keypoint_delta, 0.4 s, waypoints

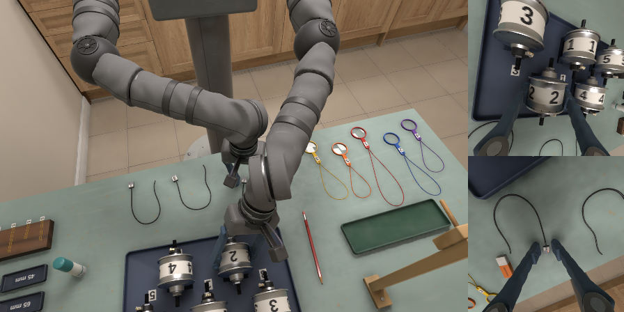R -1 667 362, 0 100 0, -99 0 15, 25. L -29 641 148, -30 89 -34, -92 -37 -16, 67. Camera 685, -4 83 55, 100 4 0

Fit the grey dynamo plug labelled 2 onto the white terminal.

R500505501476500503524500496 L500502500507502501490497498
